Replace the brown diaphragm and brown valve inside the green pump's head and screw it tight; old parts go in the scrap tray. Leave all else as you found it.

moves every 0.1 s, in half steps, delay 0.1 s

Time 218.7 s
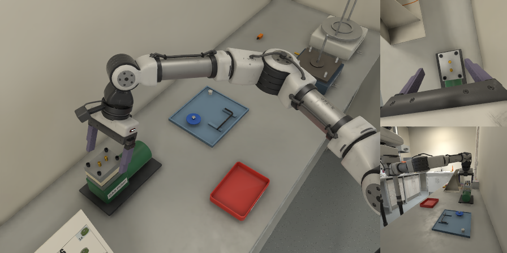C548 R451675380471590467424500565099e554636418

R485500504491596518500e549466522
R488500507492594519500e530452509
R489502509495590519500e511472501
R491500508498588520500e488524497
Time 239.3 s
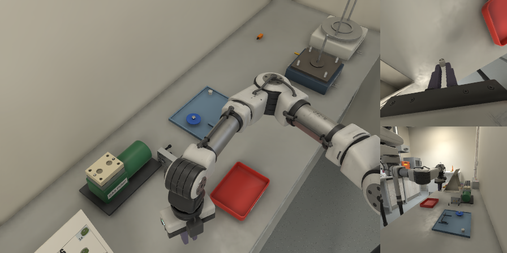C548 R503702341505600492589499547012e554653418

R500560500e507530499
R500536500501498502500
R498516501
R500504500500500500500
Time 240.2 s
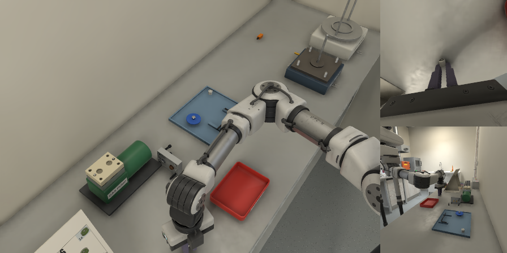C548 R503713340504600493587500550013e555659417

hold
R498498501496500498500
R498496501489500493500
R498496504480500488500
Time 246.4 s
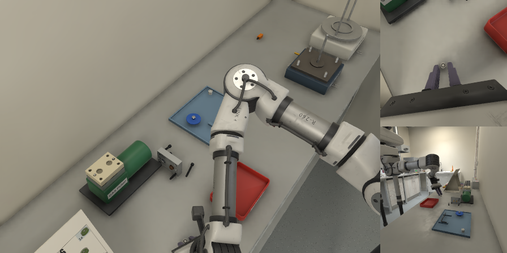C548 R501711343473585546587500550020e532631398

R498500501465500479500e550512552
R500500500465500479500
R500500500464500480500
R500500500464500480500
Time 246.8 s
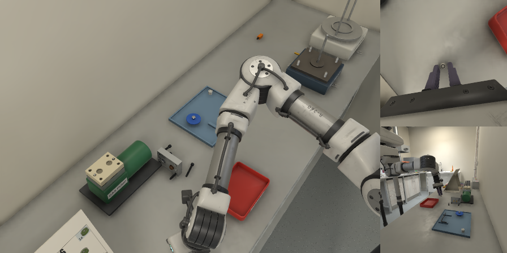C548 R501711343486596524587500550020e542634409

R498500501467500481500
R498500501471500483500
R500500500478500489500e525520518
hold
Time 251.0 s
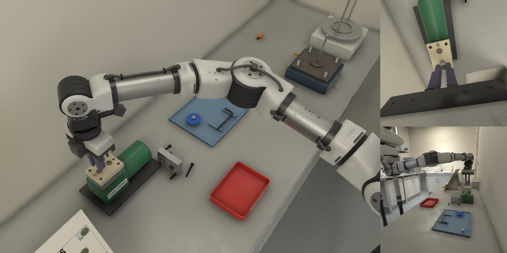C548 R446680379501600500579499439012e534627399

hold
hold
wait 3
R498510501
R500518503
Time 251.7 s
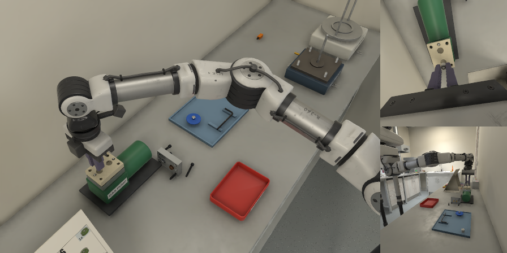C548 R445680379500600500578500438012e533628399

R500520503
R501514502
R500510500
R500508500
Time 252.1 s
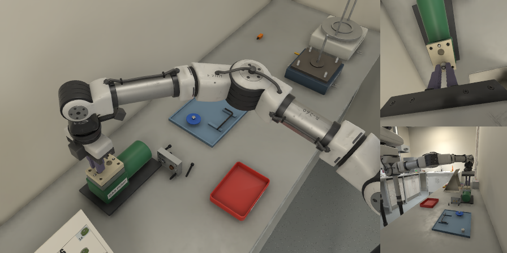C548 R445683379500600500579500438012e533629399

R500508500
R500508500
R500512500
R500518500
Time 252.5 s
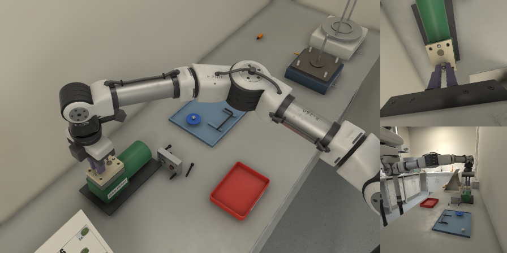C548 R445684379500600500579500438012e533630399

R500524500500500500500
R500528500
R500528500
R500530500
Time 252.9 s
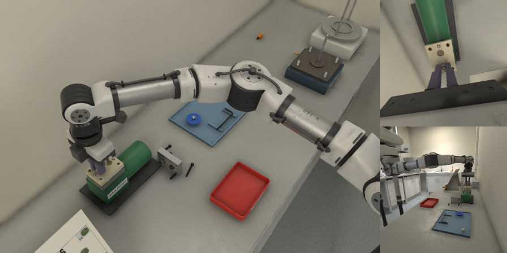C548 R445685379500600500579500438012e533631399

hold
hold
R500520500500500497510
R500512500500500497506
R500510500
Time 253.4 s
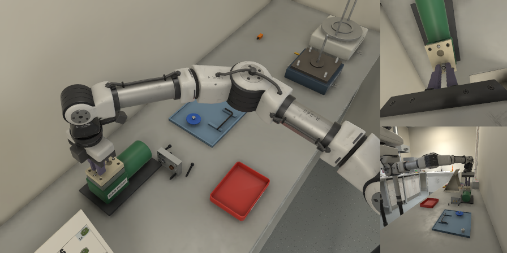C548 R445685379500600500578501438012e533631399

R498504501
R500498500
R500496500
hold
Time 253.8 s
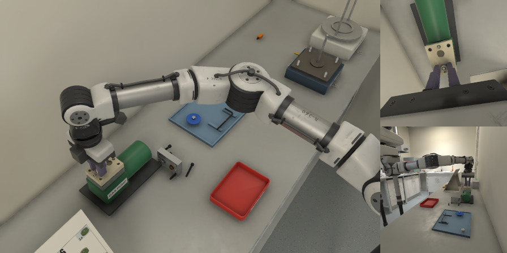C548 R445686379500600500579500438018e533631399

R500496500
R500496500
R500494500
R500488500
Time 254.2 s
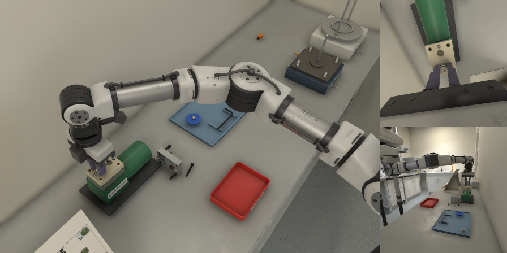C548 R445685379500600500578500438018e533631399

R501482502
R516466507e514474512
R534454517
R564462528
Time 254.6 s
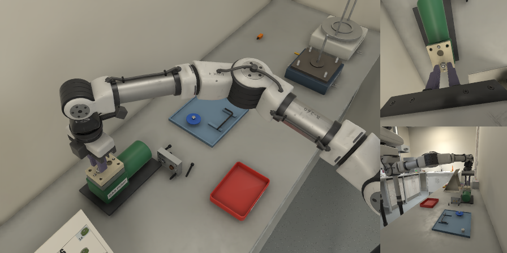C548 R447680380500600501579500438018e534629400

R586484536
R596498543
R599500544e593490569
R601502542e596490562
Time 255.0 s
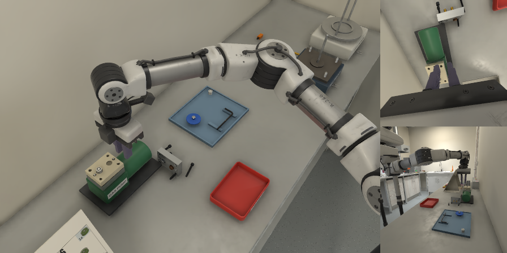C548 R464676388500600501578501438018e548625412

R601510542e595496555
R590532538e590514548
R576554534e574524538
R549570522e546532525
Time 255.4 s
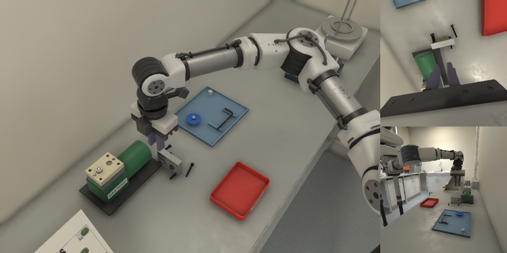C548 R483680396500600501579501438018e567625424

R526570510e525534516
R508546501e508522507
R503518500500500500500e501508502
hold
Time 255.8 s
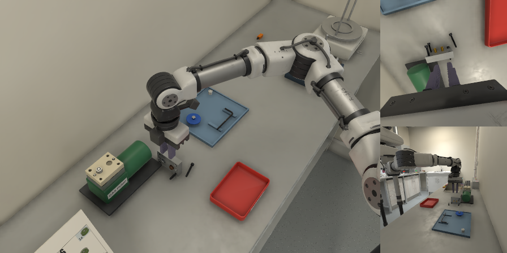C548 R488692398500600500578500438018e573630427

hold
hold
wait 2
R486508473498502501500
R474520452498504501500
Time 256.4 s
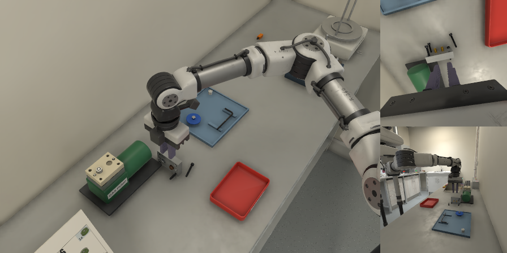C548 R488691398500600501578500438018e573630427

R473540450
R483556470e473524491
R494566487e483526495
R500562497
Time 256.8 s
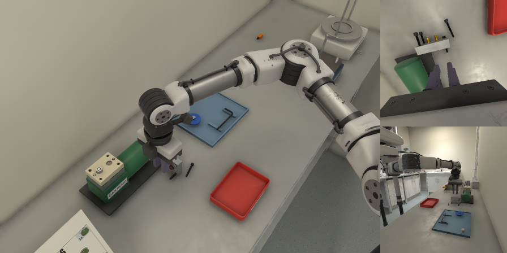C548 R484699390500600500577500437018e567634425

R508544509
R514520517
R516504520
R518500519
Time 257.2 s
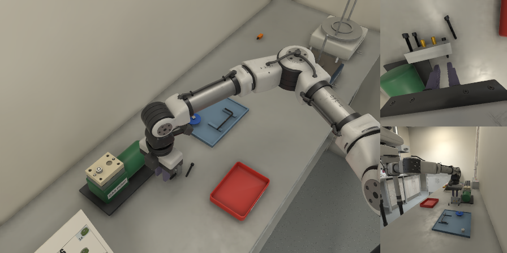C548 R485708391500600500577500437018e568639426

R516500520
R516500520
R510500512
hold
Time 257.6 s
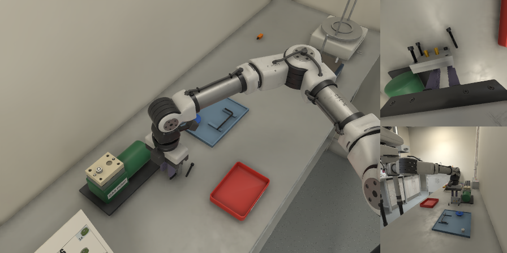C548 R488708395500600500577500437018e572639428

hold
R500500500500500500482
R500500500
hold
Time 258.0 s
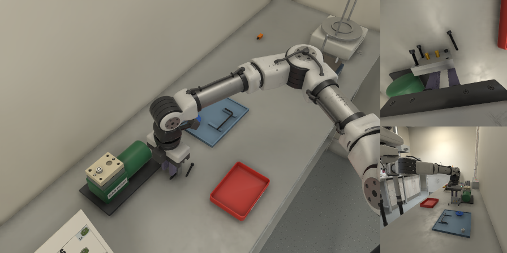C548 R489708395500600500577500437016e573639428

hold
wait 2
R494500505
R488500510
R484500513e489498496
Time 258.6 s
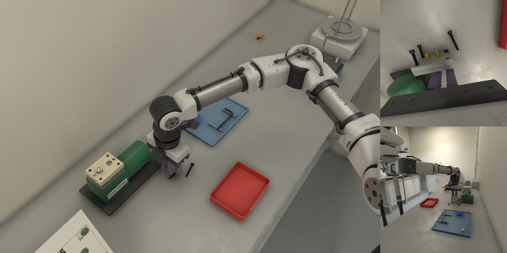C548 R488708396500600500577500437012e572639428

R484500513e485494494
R484502513500498500500
R484502513
R483502511500498500500
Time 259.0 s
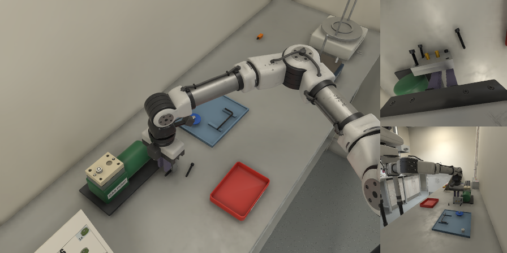C548 R485708398500600500578500437012e570638427

R485500510
R488500504
R493500501498500501500
R495500494497500503500
